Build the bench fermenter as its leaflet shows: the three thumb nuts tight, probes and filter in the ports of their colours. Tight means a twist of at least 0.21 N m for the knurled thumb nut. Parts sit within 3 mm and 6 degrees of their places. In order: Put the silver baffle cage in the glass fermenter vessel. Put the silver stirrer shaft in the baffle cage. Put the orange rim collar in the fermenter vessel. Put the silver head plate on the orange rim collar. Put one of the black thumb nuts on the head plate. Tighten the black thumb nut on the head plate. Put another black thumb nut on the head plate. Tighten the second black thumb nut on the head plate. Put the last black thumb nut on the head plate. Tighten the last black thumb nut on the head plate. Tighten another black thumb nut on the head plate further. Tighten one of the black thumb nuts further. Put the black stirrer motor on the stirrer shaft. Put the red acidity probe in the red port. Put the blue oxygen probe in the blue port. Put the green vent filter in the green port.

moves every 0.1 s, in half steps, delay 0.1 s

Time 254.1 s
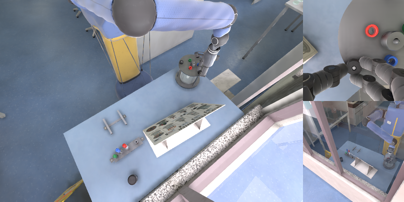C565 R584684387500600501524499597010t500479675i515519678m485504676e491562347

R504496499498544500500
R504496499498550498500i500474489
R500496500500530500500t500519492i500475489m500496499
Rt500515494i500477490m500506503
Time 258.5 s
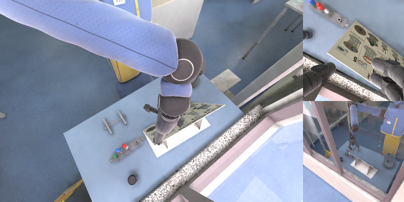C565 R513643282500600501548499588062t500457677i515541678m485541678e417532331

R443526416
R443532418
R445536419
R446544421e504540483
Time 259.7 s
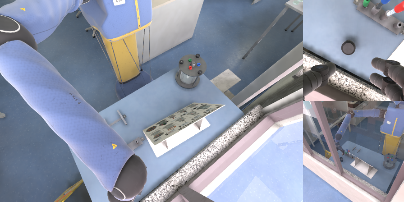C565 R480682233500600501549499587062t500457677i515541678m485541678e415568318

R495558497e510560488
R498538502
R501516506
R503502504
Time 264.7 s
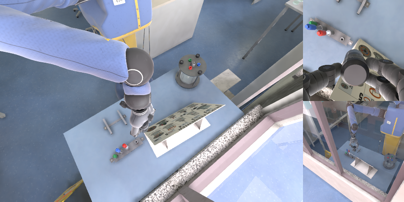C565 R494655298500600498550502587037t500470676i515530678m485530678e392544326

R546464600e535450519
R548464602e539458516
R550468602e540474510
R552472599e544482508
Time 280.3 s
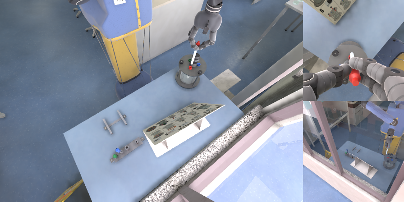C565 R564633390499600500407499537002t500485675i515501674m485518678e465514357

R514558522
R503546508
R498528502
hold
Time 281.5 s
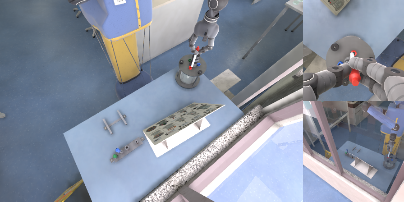C565 R568648396500600500406500534002t500485675i515501674m485518678e474522356

R497504507
R497504507
R497504507
R497504507
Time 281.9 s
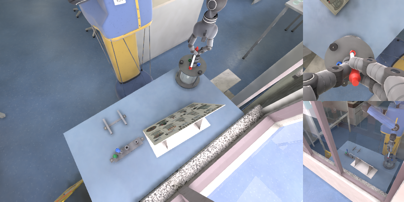C565 R567649396500600500406500534002t500485675i515501674m485518678e474523356

R497508507t500507498
R499510504
R501512504
R501510504e506506499
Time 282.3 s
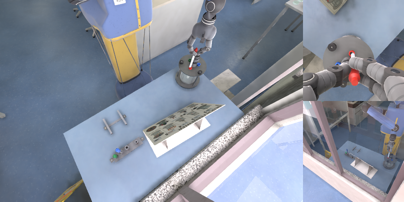C565 R567651397500600500406500534003t500485676i515501674m485518678e474524355

R501510504e504504499
hold
hold
hold
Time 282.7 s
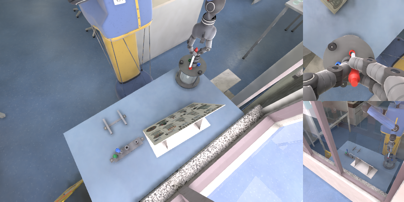C565 R567651397500600500406500534002t500485676i515501674m485517677e475524355

R498498502
R498488502
R500482502t500509497i500499500
R501480504
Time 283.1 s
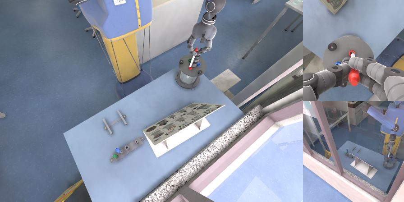C565 R567650396500600500406500534003t500484676i515501674m485517677e474523356

R499486504
hold
hold
hold
R503500504
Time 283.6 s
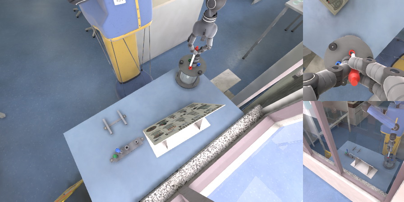C565 R566648397500600500406500534002t500484676i515500674m485517677e473522356

R502502502
R502502502
R502502502
R502502502
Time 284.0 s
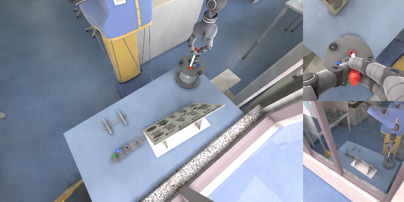C565 R567649396500600500406500534002t500484676i515500674m485517677e474523356

R504502499
R504502499
R502502502
R500506502
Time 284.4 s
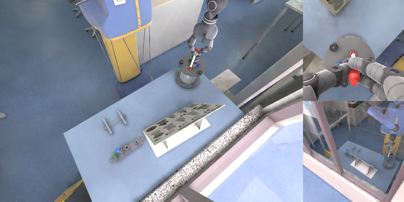C565 R567650396500600500406500534002t500484676i515500674m485517677e474523356

R501510504
R501512504
R501510504
R500506502
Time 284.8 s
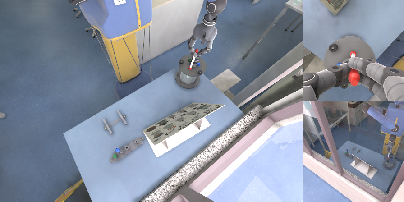C565 R567652396500600500406500534002t500484676i515500674m485517677e475525355

hold
R501498504
hold
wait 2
R503512504
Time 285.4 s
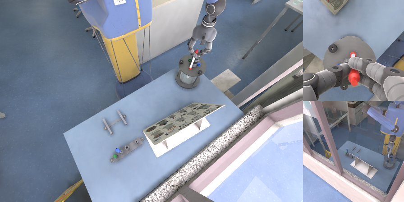C565 R567653396500600500406500534002t500484676i515500674m485517677e475525355

R505530503
R505550503e519532491
R502562502e521538489
R501570504t500510496e522546485
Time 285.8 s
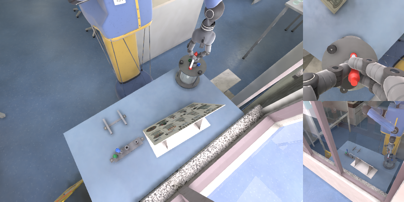C565 R568659396500600500406500534002t500484676i515500674m485517677e478529354

R501570504e522548485
R501560504e518542487
R501546504e515534490
R501532504e509526491
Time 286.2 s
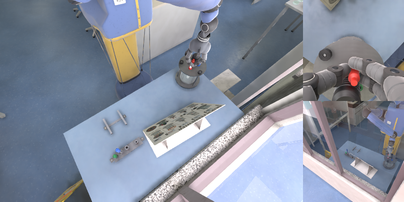C565 R568676395499600500406500534002t500484676i515500674m485517677e484540351

R501520504e505518493
Re501510496
R500502502
hold
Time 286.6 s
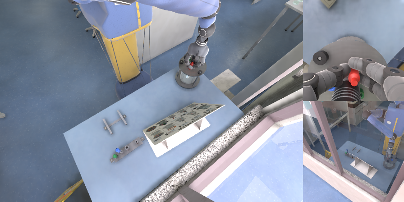C565 R568680396500600500406500534002t500484676i515500674m485517677e484541351

hold
R501496504t500507497m500489496
Rt500503499m500496499
Rt500499500i500501500m500501500
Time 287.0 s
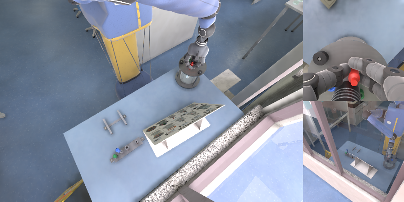C565 R568680396500600499406500534002t500484676i515500674m485518677e484542351

R500494502t500498500i500502500m500502500
R500478502t500497500i500504501m500503500
R501460504t500496500i500505501m500503500
R501436504t500492500i500518503m500508500
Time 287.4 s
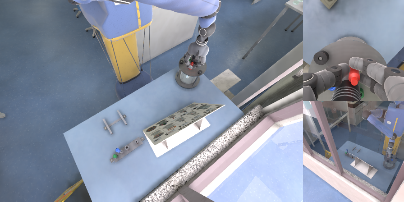C565 R568678395500600499406500534007t500482676i515502674m485520678e484540351

R498418502i500518503m500506500e476452512
R493414495500498500500i500516502m500502500e467446511
R485416484500496500500i500508501m500498500
R466424463500490502500i500504501m500498500
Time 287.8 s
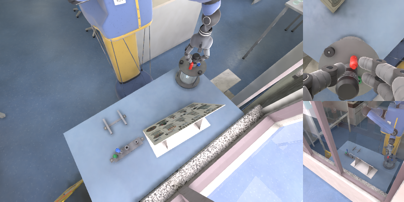C565 R567663395500600499406501533027t500474676i515520677m485527678e478530353

R449438443500484502500i500502501
R439452428500482502500
R432464423500482502500e414474477
R431474421500480500500e414478477
